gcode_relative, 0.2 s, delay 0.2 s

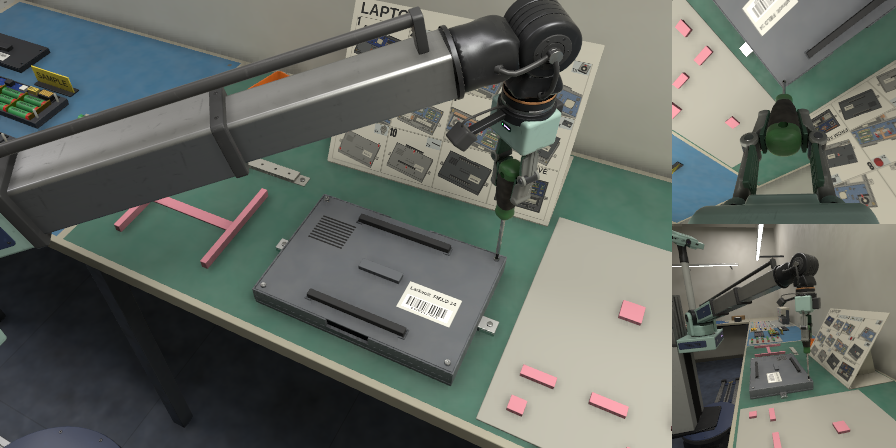R 591 -738 200, 0 0 -100, 58 81 0, 31. Base. Camera -59 -847 820, 58 35 -74, 46 -88 -6

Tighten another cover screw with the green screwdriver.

G91 G1 X0.7 Y0.6 Z-0.1 A0.1 B0.0 C-26.0 S21.6
